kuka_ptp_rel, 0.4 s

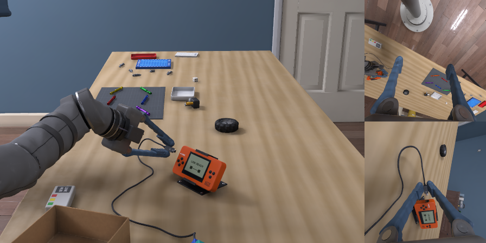R joints -4 45 -16 116 19 -56 150, 564 -358 56, 84 -4 -54, 54 -2 84, 10. L joints 113 28 -90 115 -103 110 -151, 394 51 358, 0 0 -100, 39 92 0, 124. Camera -152 -1161 506, 65 68 -34, 72 -70 -1

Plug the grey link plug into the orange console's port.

R: PTP_REL {A1 -0.45, A2 0.37, A3 0.70, A4 -0.40, A5 0.40, A6 0.94, A7 -0.67}
R: GRIP(0.0)
